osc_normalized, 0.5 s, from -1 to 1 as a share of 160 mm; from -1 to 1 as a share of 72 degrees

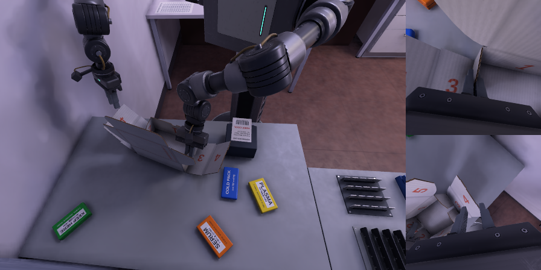R 597 -290 170, 22 2 -98, -17 -98 -6, 28. L 590 46 36, 53 10 -84, 19 -98 0, 3. Base. Camera 829 312 701, -45 -35 -82, -56 83 -5

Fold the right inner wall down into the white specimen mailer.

[0.157, -0.338, -0.335, -0.047, -0.019, 0.221, 0.50, 0.000, 0.000, 0.000, 0.000, 0.000, 0.000, 0.94, 0.000, 0.000, 0.000]
